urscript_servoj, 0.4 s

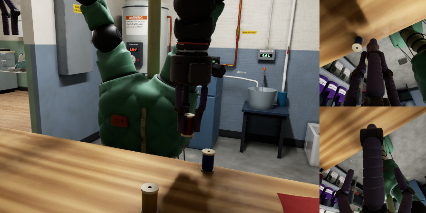R joints -10 16 13 85 -21 72 18, 530 -172 1173, 0 0 -100, 0 -100 0, 102. L joints 10 13 20 103 -28 44 10, 472 288 997, 0 -1 -100, 0 -100 1, 26. Torso joints 266. Camera 1004 428 1166, -91 -35 -23, -36 93 2
servoj([-0.1815, 0.2718, 0.2231, 1.4834, -0.3628, 1.2489, 0.3110]) # right
rq_move(0) # right
servoj([0.1768, 0.2306, 0.3404, 1.7942, -0.4949, 0.7753, 0.1796]) # left
rq_move(190) # left
set_torso([0.266])

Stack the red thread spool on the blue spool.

servoj([-0.1818, 0.2720, 0.2231, 1.4832, -0.3637, 1.2493, 0.3115]) # right
servoj([0.2853, 0.2546, 0.3281, 1.7589, -0.5000, 0.7605, 0.0739]) # left
rq_move(202) # left
